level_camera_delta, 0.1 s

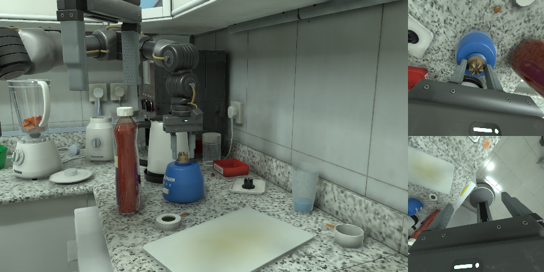R -122 15 445, 0 100 0, -29 0 -96, 110. L -63 262 1009, 0 100 0, -95 0 -32, 42. Base. Camera 397, 0 20 98, 100 0 0

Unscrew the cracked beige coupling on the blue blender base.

R500500500 L500499500500557500500
